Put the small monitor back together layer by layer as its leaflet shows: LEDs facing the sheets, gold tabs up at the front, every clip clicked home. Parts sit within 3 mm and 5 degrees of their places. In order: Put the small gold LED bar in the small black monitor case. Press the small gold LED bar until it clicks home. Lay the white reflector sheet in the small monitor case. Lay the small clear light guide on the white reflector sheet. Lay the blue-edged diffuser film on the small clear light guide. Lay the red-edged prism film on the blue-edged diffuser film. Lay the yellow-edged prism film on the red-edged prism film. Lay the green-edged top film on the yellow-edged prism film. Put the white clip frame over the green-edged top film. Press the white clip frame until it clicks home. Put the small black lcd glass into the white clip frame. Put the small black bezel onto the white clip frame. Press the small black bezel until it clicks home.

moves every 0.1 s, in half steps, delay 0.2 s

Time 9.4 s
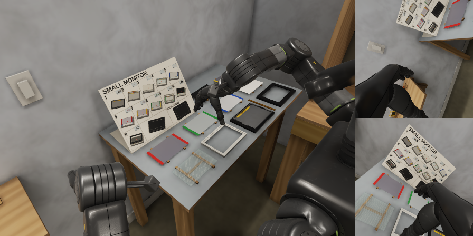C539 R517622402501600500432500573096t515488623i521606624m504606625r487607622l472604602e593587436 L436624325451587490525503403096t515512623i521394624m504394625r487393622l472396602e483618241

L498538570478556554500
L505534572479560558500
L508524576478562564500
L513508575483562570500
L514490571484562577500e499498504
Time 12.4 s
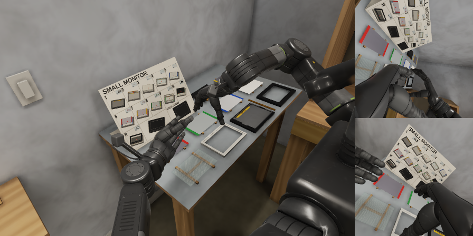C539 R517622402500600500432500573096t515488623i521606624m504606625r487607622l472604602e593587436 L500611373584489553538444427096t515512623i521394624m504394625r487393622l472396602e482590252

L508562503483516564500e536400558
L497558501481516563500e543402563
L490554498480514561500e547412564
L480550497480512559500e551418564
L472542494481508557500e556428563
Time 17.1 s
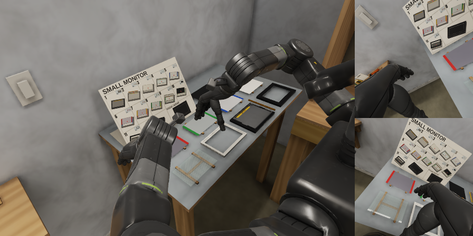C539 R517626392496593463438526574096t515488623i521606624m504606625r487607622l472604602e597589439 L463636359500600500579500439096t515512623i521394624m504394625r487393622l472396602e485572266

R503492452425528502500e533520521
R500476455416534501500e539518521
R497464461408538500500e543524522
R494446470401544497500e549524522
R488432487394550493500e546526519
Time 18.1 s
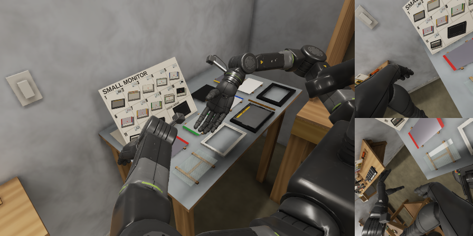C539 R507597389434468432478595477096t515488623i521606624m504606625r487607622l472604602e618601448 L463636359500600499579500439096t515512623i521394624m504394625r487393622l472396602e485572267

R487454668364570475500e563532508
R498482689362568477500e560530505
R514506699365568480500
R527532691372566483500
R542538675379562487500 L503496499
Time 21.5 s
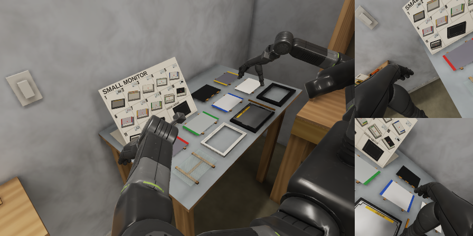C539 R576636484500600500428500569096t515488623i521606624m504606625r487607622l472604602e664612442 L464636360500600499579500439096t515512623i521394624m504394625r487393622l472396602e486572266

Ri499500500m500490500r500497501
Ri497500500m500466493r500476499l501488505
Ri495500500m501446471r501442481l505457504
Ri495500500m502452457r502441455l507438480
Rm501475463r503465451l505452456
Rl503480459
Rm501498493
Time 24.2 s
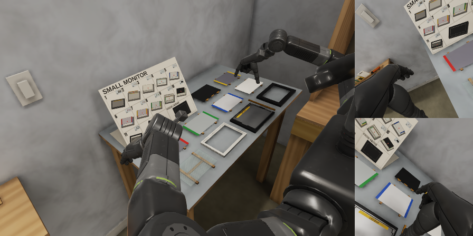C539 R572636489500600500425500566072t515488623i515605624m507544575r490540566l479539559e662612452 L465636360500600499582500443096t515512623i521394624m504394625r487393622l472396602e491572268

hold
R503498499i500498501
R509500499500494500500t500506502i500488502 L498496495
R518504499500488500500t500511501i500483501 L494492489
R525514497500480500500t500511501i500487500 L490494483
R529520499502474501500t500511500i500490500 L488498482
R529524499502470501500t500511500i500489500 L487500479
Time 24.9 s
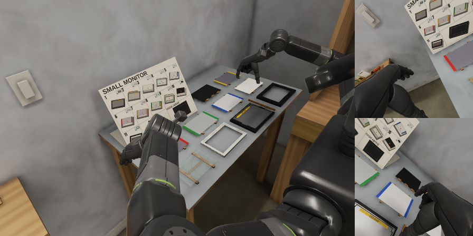C539 R575637489500600500420500560053t515498625i515589625m507544575r490540566l479539559e664614451 L464635358500600499582500443096t515512623i521394624m504394625r487393622l472396602e491573266

R528524501499470502500t500511500i500487500 L485502479
R524524499499468502500t500511500i500488500 L482504475
R522522499500468500500t500510500i500488500 L479508472
R520520498500468500500t500510500i500488500 L479508472
R520520500500468500500t500509500i501488500 L480510470
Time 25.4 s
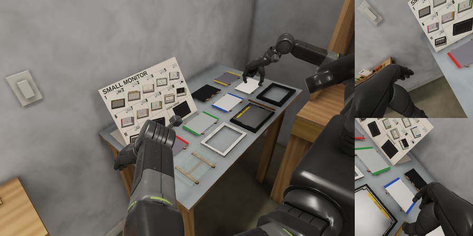C539 R580643489499600500408499539031t515513625i515573625m507544575r490540566l479539559e670617448 L460636354500600500582500443096t515512623i521394624m504394625r487393622l472396602e491578261

R520520500501468503500t500510500i501489500 L480510470
R520520500501468503500t500511500i501494500 L480512470
R517520501500468500500t500512500i500496500 L479514472
R515520500500468500500t500505499 L479514472
R515520500500468500500t501511496i502487495m500500498r500500498l500500499 L479514474
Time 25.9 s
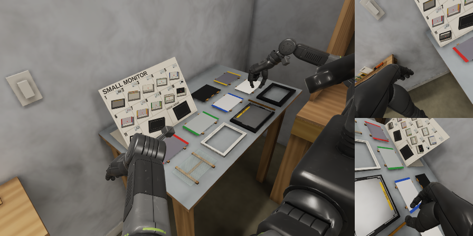C539 R585649490498600500401498513007t515528625i516558626m507544575r490540566l479539559e672618447 L456639346500600500582500443096t515512623i521394624m504394625r487393622l472396602e490585254

R518520499500470500500t500502500i500500499m499500500r500500499l501500500 L479516474
R517520501500470500500t499501501i499503501 L481516473
R517522501500468500500t499500501i499506502m500500501r500500501l500500501 L481518473
R515522500500468500500t500509497i501492497m500500499r500501500l499500500 L484518476
R515522500500468500500t500502500i500501500m501500500 L485518479
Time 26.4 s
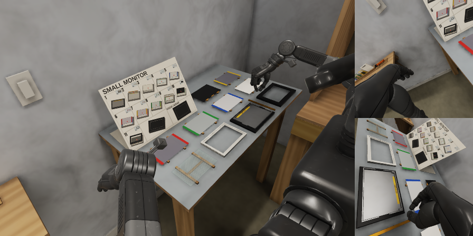C539 R590655490498600500402498483000t515536624i516556625m506544574r490540566l479539559e671619447 L450644339500600500582500443096t515512623i521394624m504394625r487393622l472396602e490594248

R515522500499468502500t500499501 L486516481
R515524500499468502500r500500501l501500500 L487516484
R517526501500468500500m499500500e486498507 L489516485
R517528501500468500500 L492518488e496544490
R515528500500470500500 L493518491e496538494
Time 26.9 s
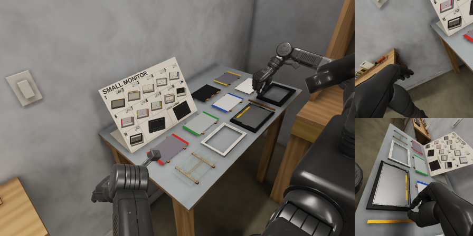C539 R593661490497600499409497459000t515537624i516556625m507544574r490541566l479539559e667621449 L447648335500600500582500443096t515512623i521394624m504394625r487393622l472396602e490603245

R513532499500472500500 L494516493e498528495
R511530500500476500500 L496512494e500520496
R509526499500482500500 L500510496e500518496
R507520499500488500500 L502510496e499516497
R503514499500492500500 L501508498e499512497
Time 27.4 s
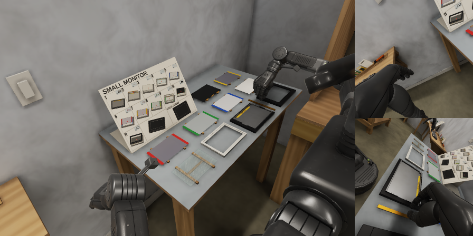C539 R597668490497600498421496438000t515537624i516556625m506544574r490541566l479539559e664622451 L445652333500600500582500443096t515512623i521394624m504394625r487393622l472396602e489610244

R501508498500494500500 Le501502498
hold
R500498500
L500498500502500501500
hold
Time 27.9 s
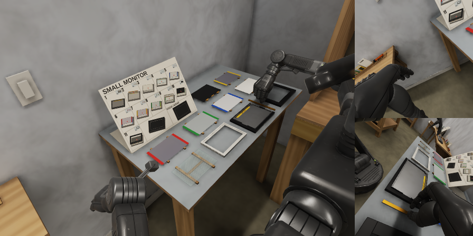C539 R597671490497600498425496434000t515537624i516556625m506544574r490541566l479539559e663623452 L445654333500600500582500443096t515512623i521394624m504394625r487393622l472396602e489611244

hold
hold
L501498498
hold
R501502503
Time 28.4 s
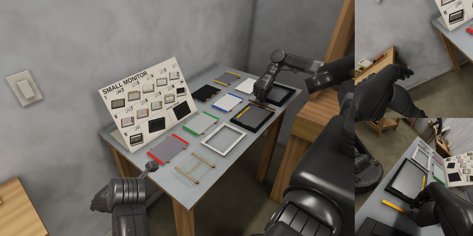C539 R597671490497600498425496434000t515537624i516556625m506544574r490541566l479539559e663623452 L445654333500600500582500443096t515512623i521394624m504394625r487393622l472396602e489613243

R502504505
R502508505
R503508503
R502510501
R500510500
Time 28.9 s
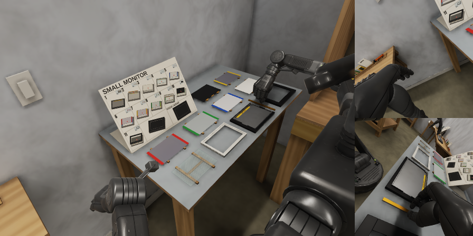C539 R598673491497600498425496434000t515537624i516556625m506544574r490541566l479539559e662623452 L445654333500600500582500443096t515512623i521394624m504394625r487393622l472396602e489613243

R501508498
R501506498
R501504498
R500504500
hold
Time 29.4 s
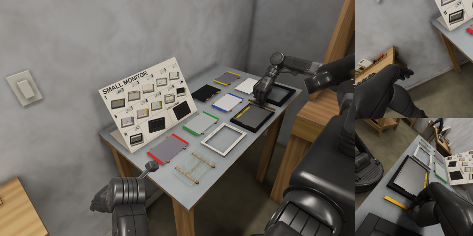C539 R598675491497600498425496434000t515537624i516556625m506544574r490541566l479539559e662624452 L445654333500600500582500443096t515512623i521394624m504394625r487393622l472396602e489613243

R500502500
hold
R500502500
R500502500
R500504500
R500498500
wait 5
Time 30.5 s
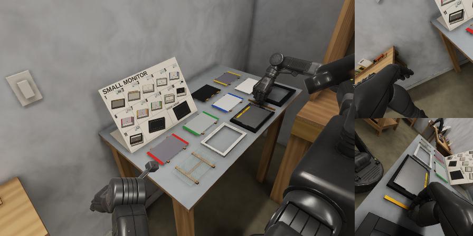C539 R597676491497600498425496434000t515537625i516557625m506544574r490541566l479539559e662624452 L445654333500600500582500443096t515512623i521394624m504394625r487393622l472396602e489613243

Ri499500501
R501500503
R501500507i500499500
R499500513500502500500
R493500517
R486500518
R481500518i500499499
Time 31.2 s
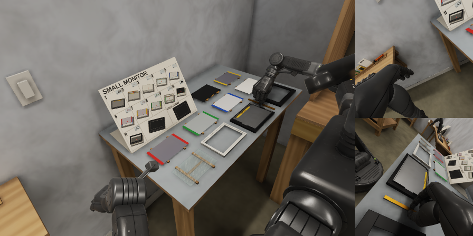C539 R597676494497600498424496435000t515537624i516557626m506544574r490541566l479539559e660624453 L445654333500600500582500443096t515512623i521394624m504394625r487393622l472396602e489613243

R479500519
R479500519
R478500521i500499500
R480500522t499501500
R481500520i500498500
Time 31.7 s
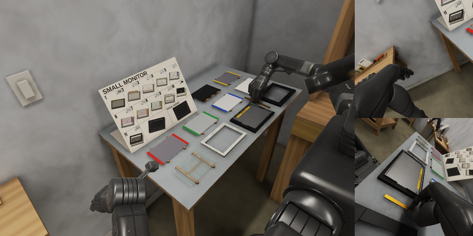C539 R592676498497600498424496435000t516537625i516557625m506544574r490541566l479539559e652625456 L445654333500600500582500443096t515512623i521394624m504394625r487393622l472396602e489613243

R481500518
R482500516
R485500515t498500499i500498499
R486500512
R490500509
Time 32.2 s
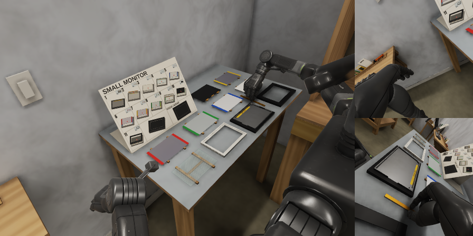C539 R588676503497600498424497435000t516537625i516557626m506544574r490541566l479539559e643625458 L445654333500600500582500443096t515512623i521394624m504394625r487393622l472396602e489613243

R496500505
Rt499501500
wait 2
R500494500t498498500i499502499
R500486500500498500500i499503499
R500462500501494498500t499497500i499503500
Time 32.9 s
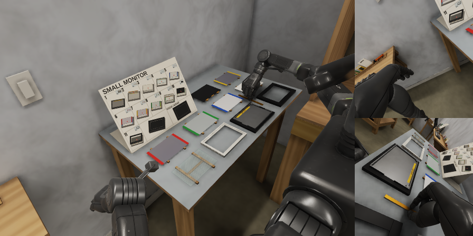C539 R586676504497600498424497435000t514536624i516556625m506544574r490541566l479539559e640625458 L445654333500600500582500443096t515512623i521394624m504394625r487393622l472396602e489613243

R501438498502490496500t501499500
R499424497504488495500
R499428497504486495500
R499452497t501500500i500501500
hold
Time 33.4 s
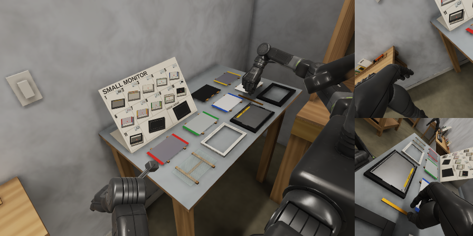C539 R586664504500600500429500429002t514534624i516559625m506544574r490541566l479539559e637620459 L445654333500600500582500443096t515512623i521394624m504394625r487393622l472396602e489613243

hold
hold
hold
hold
Rt500495501i499507502
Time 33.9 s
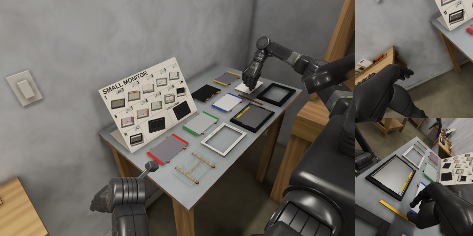C539 R586660504501600500431500427002t515534624i516559625m506544574r490541566l479539559e636619459 L445654333500600500582500443096t515512623i521394624m504394625r487393622l472396602e489613243

Rt499481503i498522503
Rt500466502i499536501
Rt500462498i500537497
Rt501472496
Ri501510497
hold
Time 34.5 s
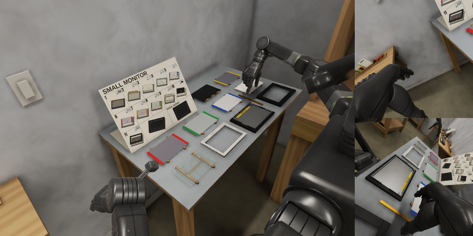C539 R586660504501600500431500427064t515493625i515601625m506544574r490541566l479539559e636619459 L445654333500600500582500443096t515512623i521394624m504394625r487393622l472396602e489613243

hold
Ri500503499
hold
hold
R502502501t500508502i500497501
R500506500t500513501i500491501
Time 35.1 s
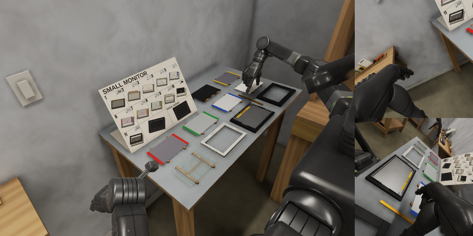C539 R586660504501600500431500427072t515488623i515605624m506544574r490541566l479539559e636619459 L445654333500600500582500443096t515512623i521394624m504394625r487393622l472396602e489613243

R500510500t500515500i500488501
R501510498t500512495i500488496
R501512498t499510490i499489490
R501512498t500511484i500488483
R501514498t501510487i501489487
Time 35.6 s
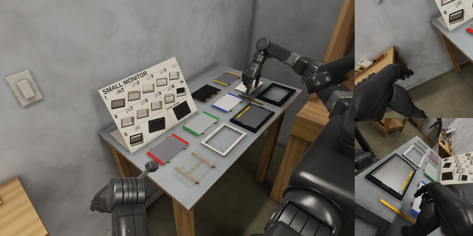C539 R586663505501600500431501428042t515508620i515586621m506544574r490541566l479539559e636620459 L445654333500600500582500443096t515512623i521394624m504394625r487393622l472396602e489613243

R500514500t501512492i502490493
R500516500t501510497i502490498
R500516500t501511499i501490499
R501516498i500495500
R501516498i500495500
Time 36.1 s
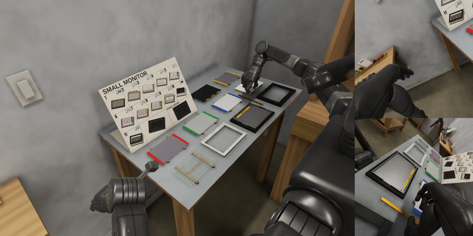C539 R585667505501600500431500428018t517523606i517570608m506544574r490541566l479539559e635622459 L445654333500600500582500443096t515512623i521394624m504394625r487393622l472396602e489613243

R501514498501500503500t500503500
R501514498t500500498i501493497m500500499r500500499l500500499
R501514498t500497500i500498500m501500500l500499500
R500514500t501500500i500499500
R500512500t501510497i502491496m500500499r500500498l500500499
